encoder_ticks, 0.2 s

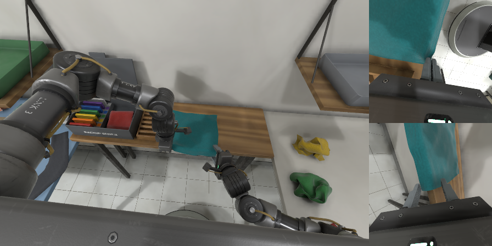R joints 10 27 -71 111 43 -47 -63, 451 -100 -2, 79 25 -56, 58 0 81, 51. L joints 81 14 -115 101 -64 -16 86, 447 110 19, 4 0 -100, -100 0 -4, 2. Torso joints 794. Base. Head 6 54. Camera 122 7 679, 58 6 -81, 10 -99 0
2160,2357,1241,3314,2541,1515,1330,51,2968,2203,738,3198,1317,1865,3026,2,794,0,0,2048,2113,2668

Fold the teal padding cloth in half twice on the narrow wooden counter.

2128,2339,1219,3268,2625,1662,1266,48,2968,2203,738,3197,1317,1865,3026,5,794,0,0,2048,2113,2668
